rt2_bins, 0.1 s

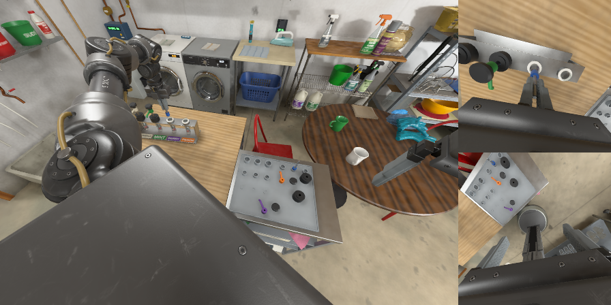R 367 -123 1358, 0 0 -100, 0 -100 0, 110. L 396 775 1075, 0 0 -100, 56 -83 0, 9. Base. Head 42 53. Camera 106 50 1592, 45 40 -80, 66 -75 0

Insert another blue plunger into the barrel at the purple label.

0 128 128 128 128 128 128 0 128 128 127 128 128 128 241 128 128 128 128 128
